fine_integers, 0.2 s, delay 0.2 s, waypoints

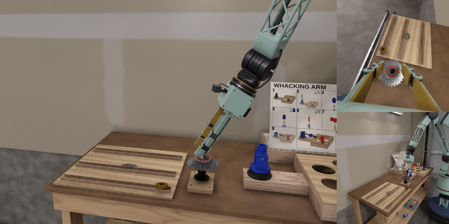R 425 572 141, -5 50 -86, 99 11 0, 67. Base. Camera -468 508 519, 94 19 -27, 20 -98 1
42460,57193,14125,-18047,-20174,-4910,6704,0,0,0

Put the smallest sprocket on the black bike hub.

43764,65637,15125,-13617,-22622,-3920,7417,-3,-46,0
